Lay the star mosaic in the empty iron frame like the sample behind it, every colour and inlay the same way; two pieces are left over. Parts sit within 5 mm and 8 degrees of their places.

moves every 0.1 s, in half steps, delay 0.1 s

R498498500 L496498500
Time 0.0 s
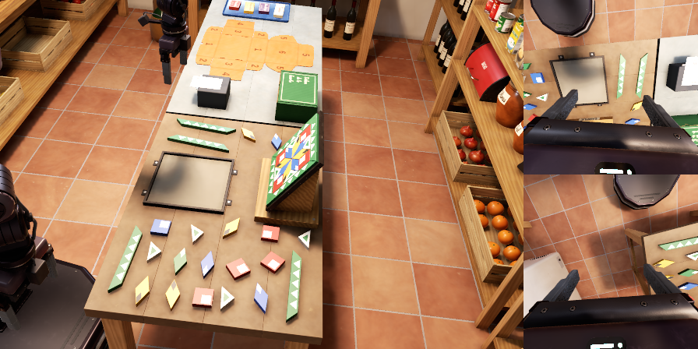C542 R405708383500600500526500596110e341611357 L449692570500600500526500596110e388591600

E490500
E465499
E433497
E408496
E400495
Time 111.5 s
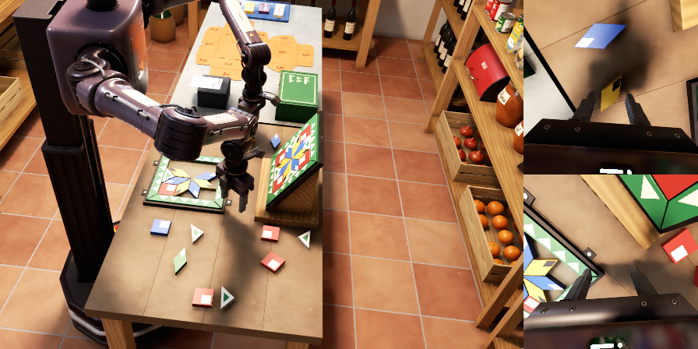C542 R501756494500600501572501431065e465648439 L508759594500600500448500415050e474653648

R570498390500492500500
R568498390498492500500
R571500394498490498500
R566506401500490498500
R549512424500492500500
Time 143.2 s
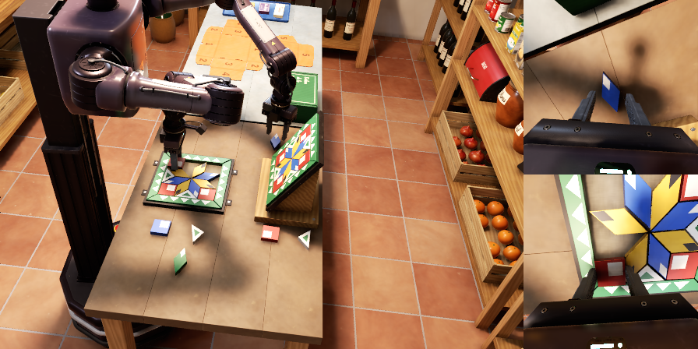C542 R450762548500600500491500400049e487664493 L532759588500600500587500451050e483650629

R498500498
R498498498
R498486498
R499476496500498500495
R503472483500488500500
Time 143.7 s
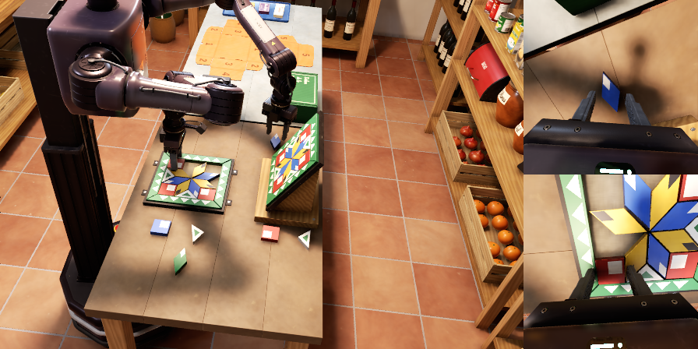C542 R449760548500600500492500400050e487662493 L532759588500600500587500451050e483650629

R510476462500474500500
R521486428500448500500
R533494398500426500500
R535498387500420500500e470450371
R535498387500420500500e457452377
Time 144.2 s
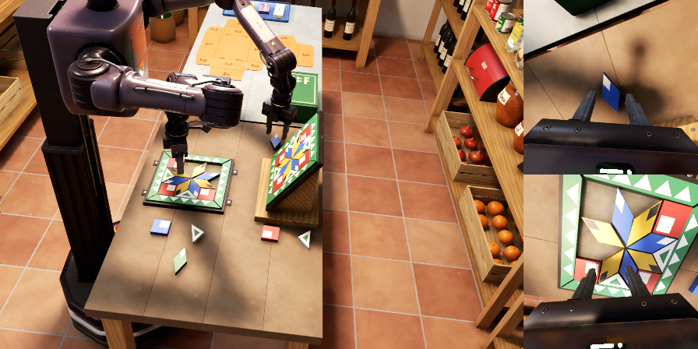C542 R456756531500600500536500407050e484652469 L532759588500600500587500451050e483650629

R534498394500420500500e443458381
R532500396500420500500
R532500396500422500500
R532498396498422500500
R533500398498422498500
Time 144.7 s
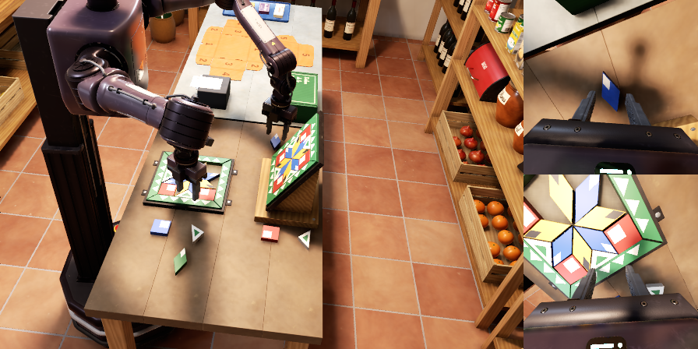C542 R465756501500600500589500455050e464643438 L532759588500600500587500451050e483650630

R533502402500424500500e403512424
R531506410500430500500e405536434
R520512432498448500500e433538458
R511514456498466498500e467526481
R505508481e491510495
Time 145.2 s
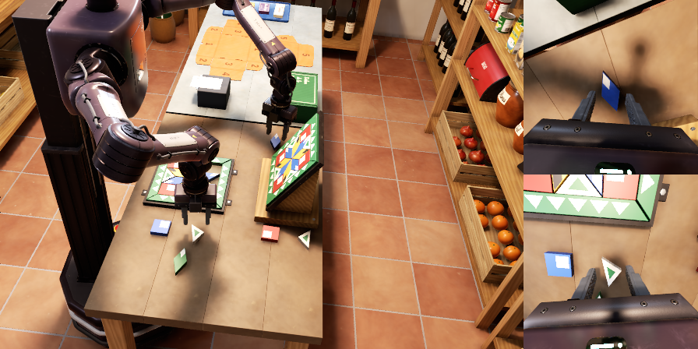C542 R473758478500600500599500513050e442649423 L531759587500600500587500451050e483650629

Re502500502
hold
R498496502500500500500
hold
hold
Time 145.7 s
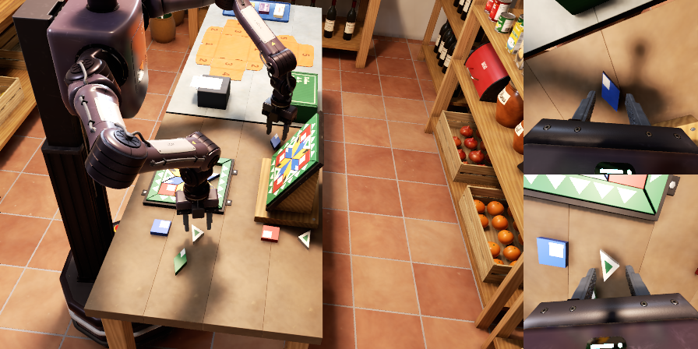C542 R474759477501600500599499517050e441649423 L532759588500600500587500451050e483650630

hold
hold
R499498504
hold
R499498504
hold
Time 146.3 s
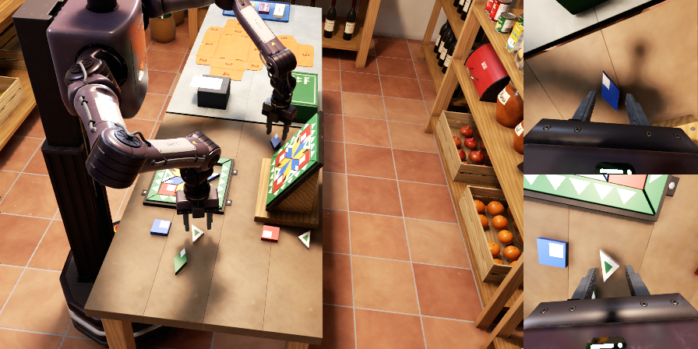C542 R474759477501600500599499517050e442649423 L532759588500600500587500451050e483650630

hold
R498514500e506512501
R498528500e510522502
R496528501500500502500e513520504
R498520500500500500477e510516502
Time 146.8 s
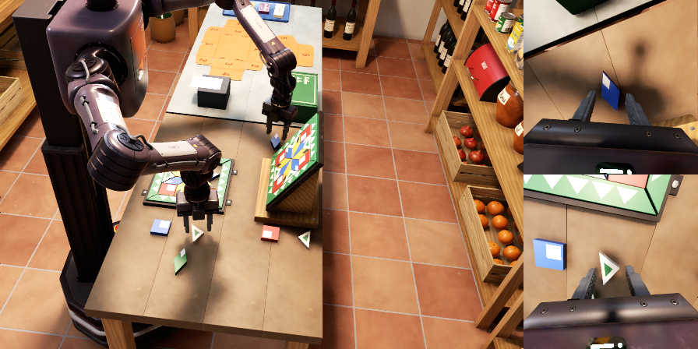C542 R474763477500600500599500517050e443653423 L532759587500600500587500451050e484650629

hold
hold
hold
hold
hold
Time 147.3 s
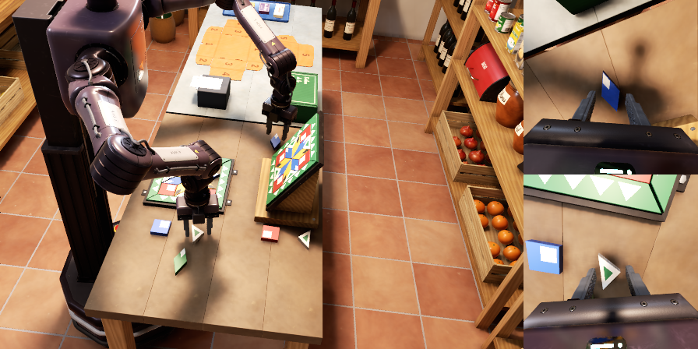C542 R474764477500600500599500517045e443653423 L532759588500600500587500451050e483650629

hold
hold
hold
R498484502e493506495
R499468504500502500500e485506494
R494458515500512500500e495500497
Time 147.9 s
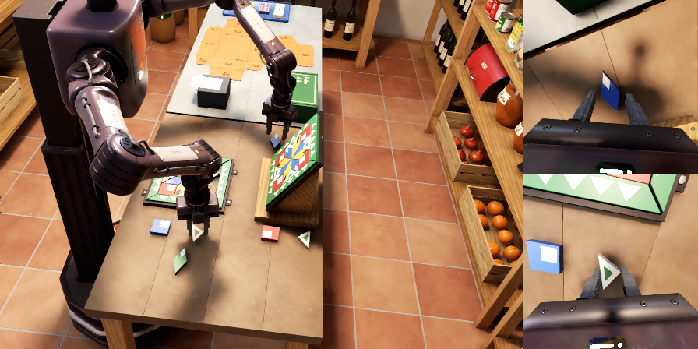C542 R474762477500600500599500517033e441654422 L532759588500600500587500451050e483650629

R492456538500526500500e521496507
R489468571500550500500
R487484597500570502500
R487494609500578502500
R485498612500580500500
